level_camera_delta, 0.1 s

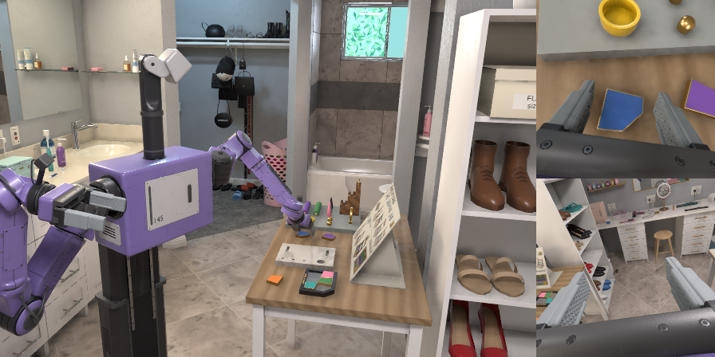R -314 327 856, 98 19 -7, -8 2 -100, 94. L 173 781 1871, 32 72 61, 89 0 -46, 74. Base. Camera 809, 0 28 96, 100 -1 0

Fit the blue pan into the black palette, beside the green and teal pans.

R499500500 L500501500500500500500 B500500500
